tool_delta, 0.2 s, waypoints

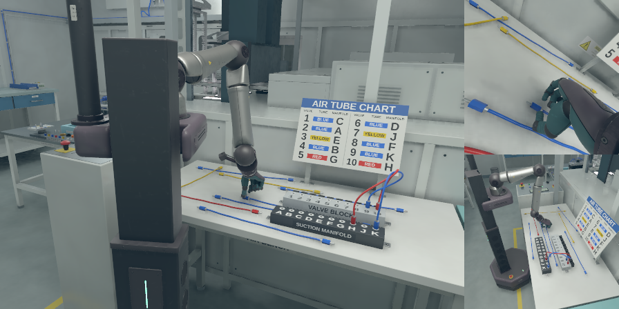R 73 536 1208, -9 100 4, 46 0 89, 13, tips 17 27 107, 17 67 108, 6 43 75, -10 40 66, -21 39 60. Base. Camera 554, 1 29 96, 100 -2 0

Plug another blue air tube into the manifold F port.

R499500519500501500501t500500500i500500500m500500500r500500501l501500499
